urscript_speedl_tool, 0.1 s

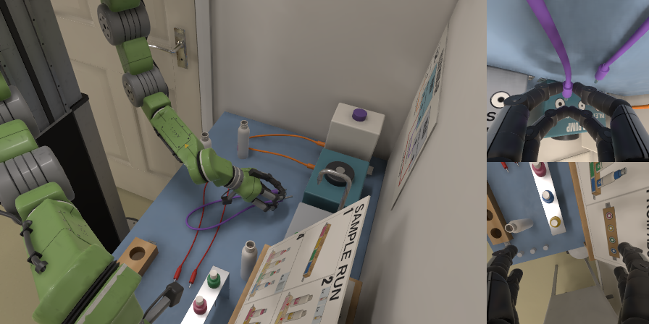R -116 591 157, 6 100 1, 80 -4 -60, 126, tips 18 -74 147, 18 74 147, -18 74 147, -18 -74 147. L 122 814 670, 78 61 16, -20 0 98, 9, tips 18 12 146, 18 -13 146, -18 -4 146, -18 6 145. Base. Camera 867, 2 71 70, 100 -3 0

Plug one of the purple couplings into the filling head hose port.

speedl(in_tool([0.000, 0.000, 0.000, 0.00, 0.00, 0.00]), a=5) # right
rq_move(0) # right
set_thumb([0.000, 0.000, 0.000]) # right
set_index([0.000, 0.000, 0.000]) # right
set_middle([0.000, 0.000, 0.000]) # right
set_ring([0.000, 0.000, 0.000]) # right
speedl(in_tool([-0.002, -0.083, -0.060, 0.46, 0.07, 0.33]), a=5) # left
rq_move(255) # left
set_thumb([0.000, 0.000, 0.000]) # left
set_index([0.000, 0.000, 0.000]) # left
set_middle([0.000, 0.000, 0.000]) # left
set_ring([0.000, 0.000, 0.000]) # left
set_base([0.000, 0.000, 0.00])
